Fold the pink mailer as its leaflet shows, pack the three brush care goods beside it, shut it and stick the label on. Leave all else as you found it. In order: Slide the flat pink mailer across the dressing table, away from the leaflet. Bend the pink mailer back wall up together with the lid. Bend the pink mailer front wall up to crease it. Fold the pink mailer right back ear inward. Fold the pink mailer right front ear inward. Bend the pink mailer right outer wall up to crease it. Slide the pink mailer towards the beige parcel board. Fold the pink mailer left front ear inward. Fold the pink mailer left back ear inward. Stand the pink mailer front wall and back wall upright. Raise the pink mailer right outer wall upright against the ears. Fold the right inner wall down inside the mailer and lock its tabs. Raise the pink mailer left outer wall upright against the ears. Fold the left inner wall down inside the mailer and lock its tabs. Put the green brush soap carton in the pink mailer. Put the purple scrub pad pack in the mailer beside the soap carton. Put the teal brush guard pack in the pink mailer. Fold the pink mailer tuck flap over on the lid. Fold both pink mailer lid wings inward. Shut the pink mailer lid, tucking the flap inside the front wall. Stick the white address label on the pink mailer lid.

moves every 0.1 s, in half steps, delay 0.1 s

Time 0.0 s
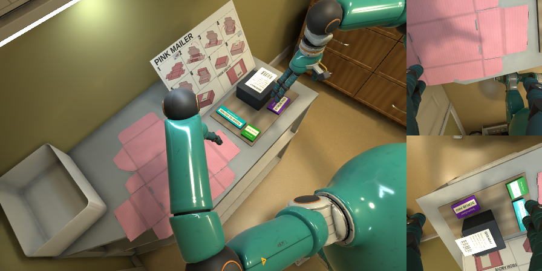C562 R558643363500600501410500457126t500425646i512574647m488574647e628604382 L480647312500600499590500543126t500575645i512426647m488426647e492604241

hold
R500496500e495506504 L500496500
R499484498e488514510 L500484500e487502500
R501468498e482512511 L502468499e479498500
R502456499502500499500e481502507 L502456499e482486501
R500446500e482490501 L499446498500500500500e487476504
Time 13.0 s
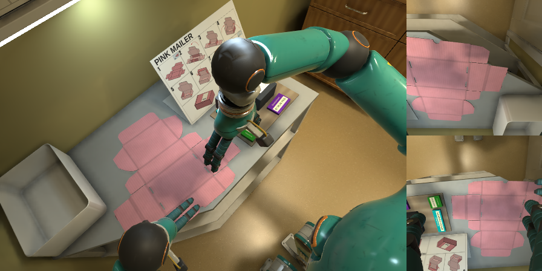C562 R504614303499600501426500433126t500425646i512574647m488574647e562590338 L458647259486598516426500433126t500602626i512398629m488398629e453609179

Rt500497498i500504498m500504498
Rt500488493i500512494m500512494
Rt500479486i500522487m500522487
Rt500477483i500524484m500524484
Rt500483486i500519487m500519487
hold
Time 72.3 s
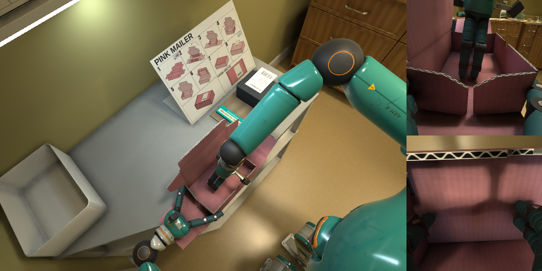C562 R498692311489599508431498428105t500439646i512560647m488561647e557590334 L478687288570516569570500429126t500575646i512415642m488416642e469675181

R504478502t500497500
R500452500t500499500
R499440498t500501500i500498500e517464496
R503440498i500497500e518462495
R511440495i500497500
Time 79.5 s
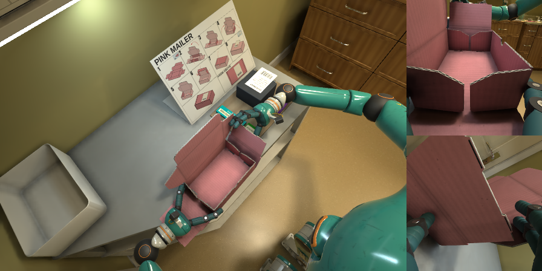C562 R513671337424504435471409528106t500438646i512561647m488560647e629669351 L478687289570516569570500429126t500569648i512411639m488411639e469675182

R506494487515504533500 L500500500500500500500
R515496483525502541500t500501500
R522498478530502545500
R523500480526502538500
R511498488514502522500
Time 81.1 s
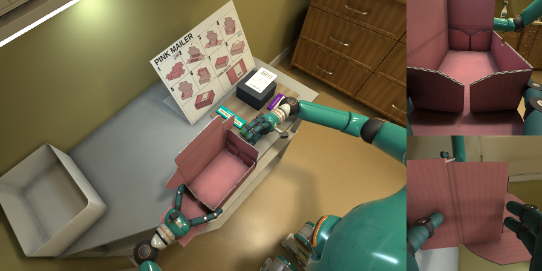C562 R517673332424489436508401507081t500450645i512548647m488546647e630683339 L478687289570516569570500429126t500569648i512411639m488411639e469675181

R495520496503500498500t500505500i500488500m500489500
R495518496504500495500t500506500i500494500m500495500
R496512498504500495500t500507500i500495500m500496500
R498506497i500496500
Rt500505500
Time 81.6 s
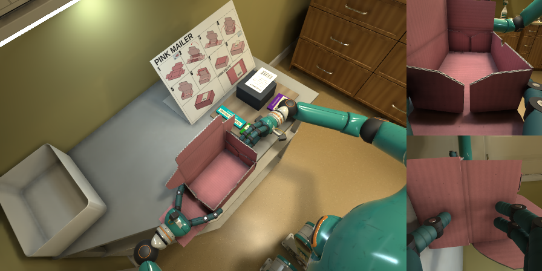C562 R516677331424493435505400505057t500461645i512535647m488534647e630682340 L478687289570516570570500429126t500569648i512411639m488411639e469675181

Rt500505500
Rt500505500i500496499m500496499
R494502494509490489500t500511498i500490498m500490498
R488506493522480476500t500501500i500500499m500500501
R487504492529482471500t500498501i500502501m500503501
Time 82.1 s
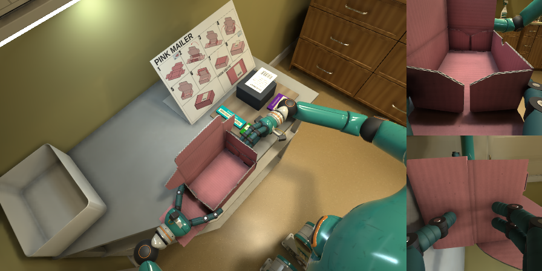C562 R515678330427501431499400499040t500471644i512527646m488527645e627677345 L478687289570516569570500429126t500569647i512411639m488411639e469675181

R489502491530492470500t500495502i500506501m500505501
R489500488532498469500t500496502i500503501m500504501
R491500487533500466500t500499501i500501500m500504501e485424549
R488500486534500465500t500500499
R488502486536498464500t500501499
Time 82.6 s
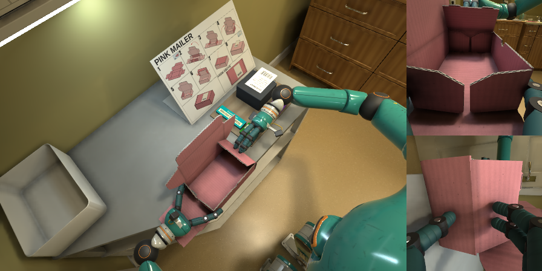C562 R513679328436537433474407473048t500466646i512532647m488531646e625663355 L478687289570516569570500429126t500569647i512411639m488411639e469675181

R489504488538498463500
R489504488538500463500
R491504489539500464500
R491506489539500464500
R491508489539500462500m500499500
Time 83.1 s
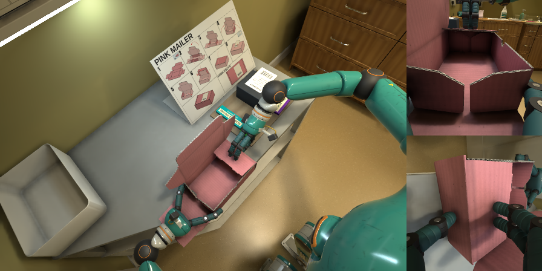C562 R510681325457578455446438443049t500467645i512532646m488533647e607642363 L478687289570516569570500429126t500569647i512411639m488411639e469675181

R489510488541500461500
R489512491541500461500
R492514491541498461500i500499500e400454476
R493514493539498462500
R494516494537500466500i500499500m500499499
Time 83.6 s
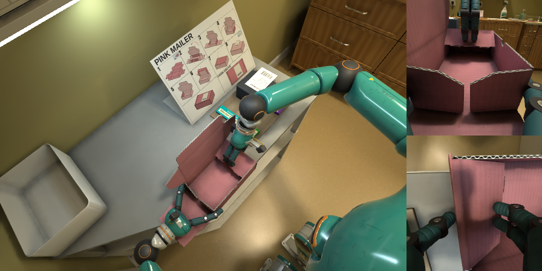C562 R509683324486598485433480429049t500467645i512532646m488533647e586632360 L478687289570516569570500429126t500570647i512411639m488411639e469675181

R495512496525500476500
Ri500499500m500499499
R501502502502500499500m500499500
hold
hold
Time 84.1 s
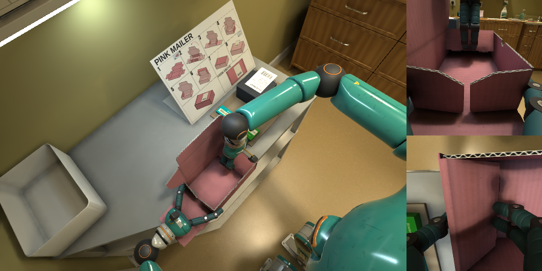C562 R508685323504600504431505428048t500466645i512532646m488532646e574629355 L479687289570516569570500429126t500570647i512411639m488411639e469675181

R503510501506500494500t500503500m500500501
R504518502512500489500t500506499i500495500m500496500
R502522503513500487500
R503520505513500487500t500505499i500495499m500495499
R505518504512500489500t500505499i500496499m500496499
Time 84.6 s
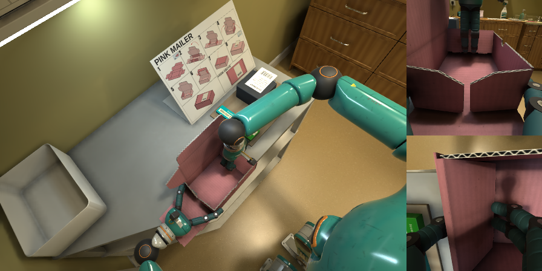C562 R509689324511599511432516428041t500471645i512528646m488529646e569629351 L479687289570516569570500429126t500570647i512411639m488411639e469675182

R505514504511500491500i500496500m500496500
R502508503t500503500i500497500
R500504500503500498500t500502500i500497500m500497500
Rt500503500i500497500m500497500
Rt500505500i500496500m500496500
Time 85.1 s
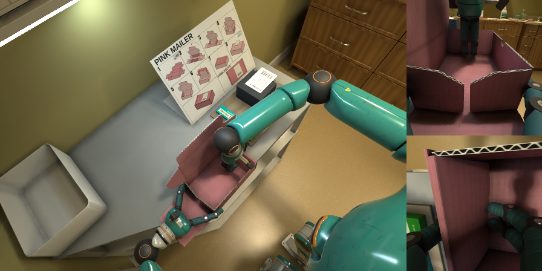C562 R510691325517597517433524430033t500475644i512525646m488525646e567629350 L479687289570516569570500429126t500570647i512411639m488411639e469675182

Rt500506499i500495499m500496499
Rt500507498i500494499m500495499
Rt500508498i500493499m500494499
Rt500508498m500494499
Rt500509498i500494499m500494499
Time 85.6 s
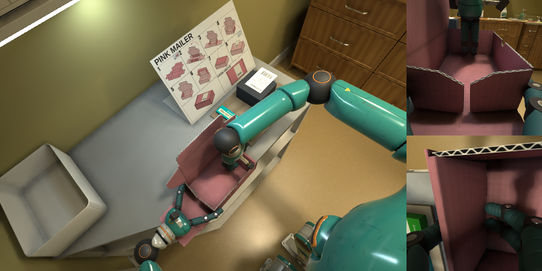C562 R510691325517597518433525430025t500479644i512520646m488520645e567629350 L478687289570516569570500429126t500570647i512411639m488411639e469675181

Rt500510497i500494498m500495499
R501500502498500501500t500511497i500494498m500494499
R502500503497500502500t500512496i500493498m500494499
R503500505493500507500t500512496m500494499
R505500504489498512500t500511496i500493498m500493498
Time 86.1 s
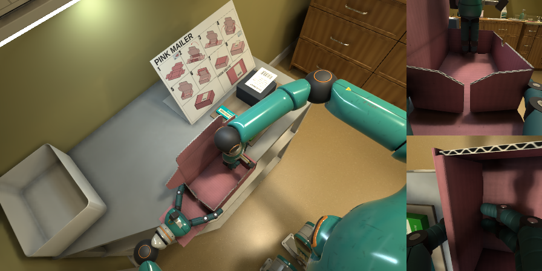C562 R511691326517597517433524430015t500483643i512515644m488515645e568629350 L478687289570516569570500429126t500570647i512411639m488411639e469675181

R506500506486498514500t500511496i500493498m500493498
R506500506484500516500t500510497i500492499m500493498
R505502504482500517500t500510496i500493498m500493498
R503504505482500517500t500510496i500491497m500491497
R503504505486500512500t500511495i500489496m500490496
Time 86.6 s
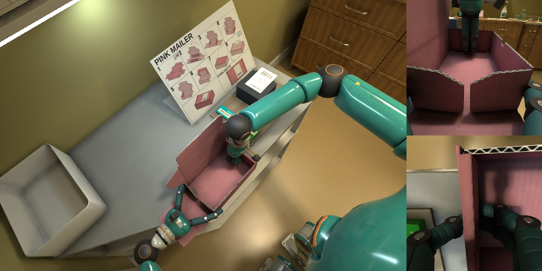C562 R512691327502600502431503427005t500490642i512512645m488512645e580632358 L478687289570516569570500429126t500570647i512411639m488411639e469675181

R505504504491500508500t500512496i500488496m500489496
R504504502495500503500t500512495i500487495m500488495
Rt500512495i500486495m500487495
R501506502t500513494i500484494m500485494
R501506502500500500500
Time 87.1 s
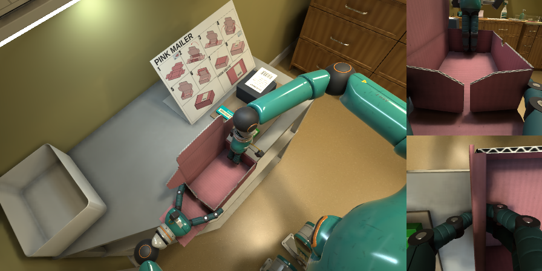C562 R512691327497600496431495428004t500491642i512512645m488512645e584633359 L478687289570516569570500429126t500570647i512411639m488411639e469675181

hold
hold
L495500496t500502500i500502501m500502501
L492500491t500501500i500501500m500501500
L483500482i500499499m500499499
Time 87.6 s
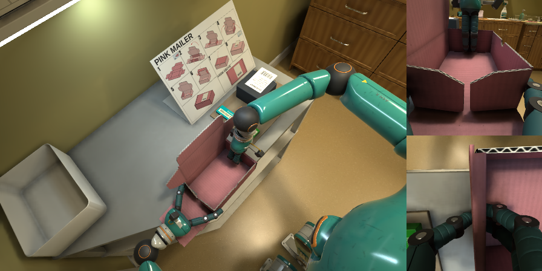C562 R512691327496600496431494428004t500491642i512512646m488512645e584633359 L478687289570516569570500429126t500571647i512412639m488412639e469675181

L472498473t500501499i500496498m500496498
L462496461t500510495i500494496m500494496
L456496455t500518490i500495495m500495495
L470498470t500517490i500499498m500498497
Ri500484493m500485494 Lt500512491i500501499m500500498
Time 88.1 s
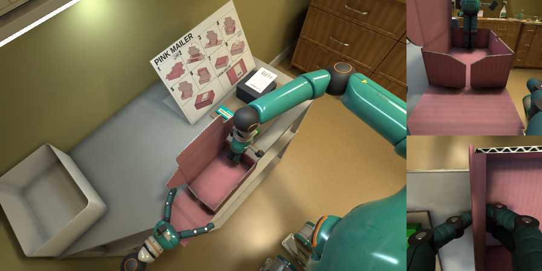C562 R512691327496600496431494428004t500491642i512512645m488512645e584633359 L469687280570516569570500429126t500583641i512407635m488407636e469672177

Lt500506495m500501500
hold
Lt500502499m500501501
hold
Lm500501500
L501500502
hold
Li500501501
hold
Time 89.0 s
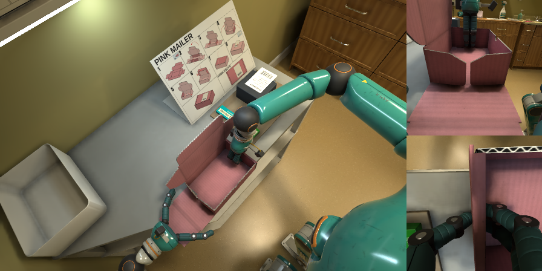C562 R512691327496600496431494428004t500491642i512512645m488511645e584633359 L469686279570516569570500429126t500592634i512409635m488409635e468672177

hold
Rt500511496i500485493 L523486477503498505500t500491507i500508506m500507506
Rt500510496i500486493m500487494 L543468459505494511500t500487509i500512509m500511508
Rt500509497i500486494 L539444472503496512500t500487508i500513508m500512508e507464438
Ri500487494 L525428498499498510500t500486506i500514507m500513508e486456471
Rt500509497m500488495 L524434518497500507500t500489503i500514504m500512505e479462494
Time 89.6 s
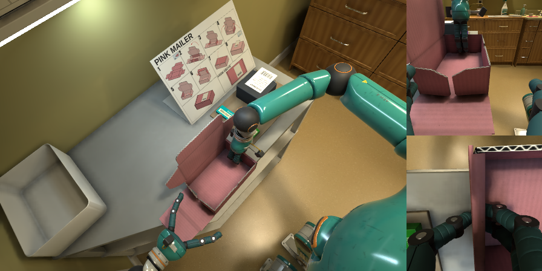C562 R512691327496600496431494428004t500490643i512511645m488511645e584634359 L476678274567519571572507431126t500580643i512420643m488419642e471668166

Ri500488495m500489495 L531452535495500503500t500493502i500511502m500512503
L539472558497500502500i500511501m500511501
L546488580497500502500t500499500i500513500m500512500
Rt500508497 L551496591498500504500t500497500i500512500m500512500
L553498590498500504500t500491500i500512500m500512500
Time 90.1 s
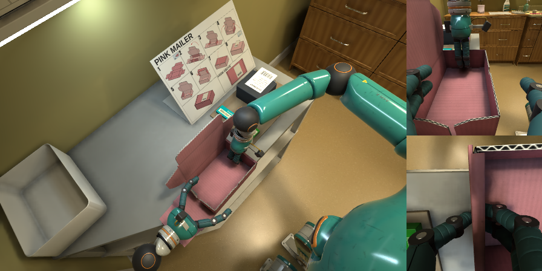C562 R512691327496600496431495428004t500490643i512511645m488511645e584633359 L488668291566525570571507430112t500570645i512441647m488439647e463663177

L552502581499498503500t500489500i500512500m500512500e480506571
L548504572499498503500t500489500i500512500m500512500
L546506565t500491500i500505500m500511500
L545508564502500503500t500491500i500505500m500505500
L546512561t500491500i500504500m500505500
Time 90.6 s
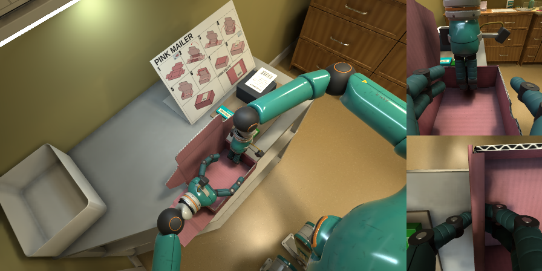C562 R512691327496600496431495428004t500490643i512511645m488511645e584633359 L500669309566526571571508430085t500556646i512454646m488454647e459665193

L543514558499498503500t500490500
L543516553499498503500t500499500i500501500m500501500
L540518545501500504500t500497500i500505500m500505500
L524522529i500501500m500501500
L507524510t500495500
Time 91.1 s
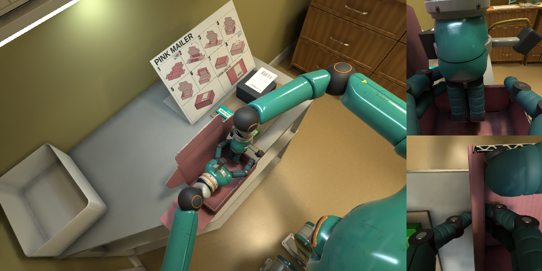C562 R512691327496600496431495428004t500490643i512512645m488511645e584633359 L512674323565528571571511430073t500548646i512459646m488459647e461669209

L500522500t500498500i500501500m500501500
L499522498t500492500i500505500m500505500
L497526499t500489499i500508499m500508499
L497530499t500490499i500506499
L497532499t500493500i500501500m500506500
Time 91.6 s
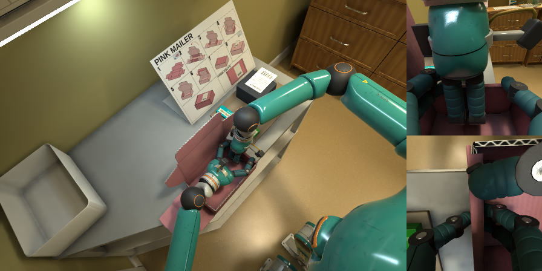C562 R512691327496600496431495428004t500490643i512512645m488511645e584633359 L512676324565526571572511431066t500544646i512464646m488458646e463671210

L497534499t500495500i500497501m500504500
Lt500497500i500496501m500503500
Lt500498500i500496500
Lm500502500
Lt500499500i500498500
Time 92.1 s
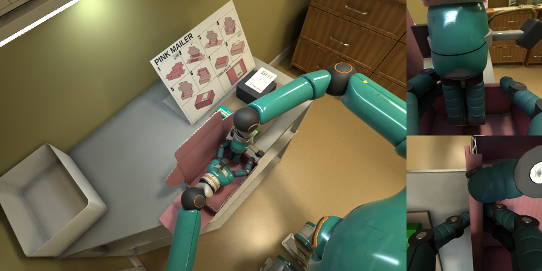C562 R512691327496600496431495428004t500490643i512512645m488511645e584634359 L512676324565525572571511431066t500543645i512461646m488458646e463672210

Li500498500m500501500
L496538501t500500501
L496540501
L494542499
Li500499500
hold
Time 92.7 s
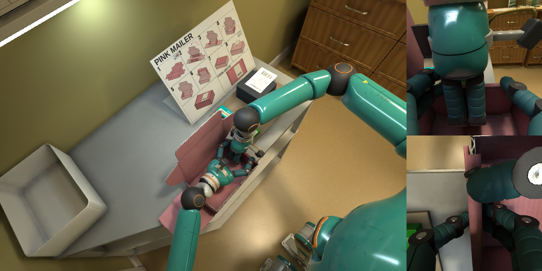C562 R512691327496600497431495428004t500490643i512512645m488511645e584634359 L512676324566524571571511431067t500543646i512459646m488458646e464672210

Rt500507498
Lm500500501
hold
hold
R498502504500500500500
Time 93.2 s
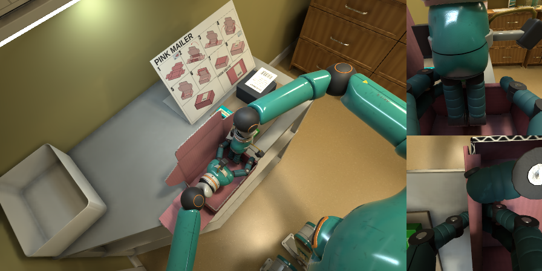C562 R512691327496600496431495428005t500490643i512511645m488511645e584634359 L512676324566524571571511431068t500543646i512459646m488458646e464673210

hold
Rt500510496i500487494m500487495
hold
Rt500508497i500489495m500489496 Lt500500499
Rt500503499i500495498m500496498 L497526499493500504500t500503500i500496501m500497501
Rt500499500i500501500m500501500 L500508500t500511501i500488501m500489501
Rt500498500i500502500m500502500 L502494499495502503500t500517500i500482500m500482500
R499500503t500497500i500503500m500503500 L499482496t500519500i500484500m500481500
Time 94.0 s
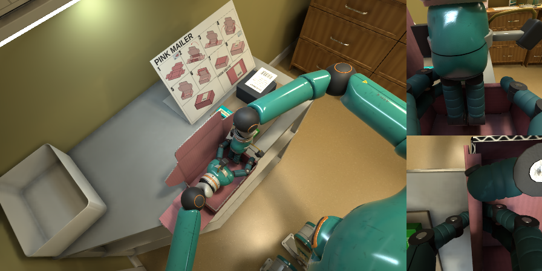C562 R512691327496600497431495428006t500489644i512512646m488512646e584634359 L512676324565526571572511431071t500545646i512455647m488457647e463671210

R500476500499500498500t500496500i500504500m500504500 L486476478500502500500t500516498i500490499m500487499
R503444498t500487501i500512500m500511500 L465478458t500506499m500495499
R501434497t500483501i500515500m500515500 L443486437t500501500
R499442498500502500500i500513501m500513501 L430488424503500501500t500498500
R498456497493522500500 L427490419
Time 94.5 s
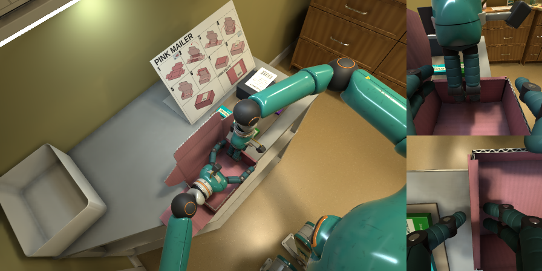C562 R513680328497600496431495428033t500474645i512525646m488524646e583627360 L503670313565527571571511430107t500563645i512439647m488439646e460667196

R496466493486548500500t500496501 L429490420503502501500
R491474489480564499500m500502500 L436488425513504513500
R486478483477568498500i500501500e504498502 L443488432528506527500e514492435
R483486478477570498500 L448488433536508539500
R482492476478572500500 L446486430538510542500
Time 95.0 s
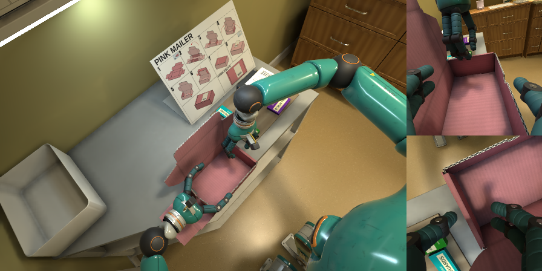C562 R510672324491598483405487471045t500468646i512530647m488530647e585626360 L486667293564526573565531431105t500562645i512439647m488439646e463664176

R480502477478572500500 L449484431539510544500
R479512480478570500500 L454486435541508543500
R480524477476570499500 L464490440541508543500
R480532477476570499500 L473492446538510542500
R484538484478568500500e518528502 L486494457538510542500
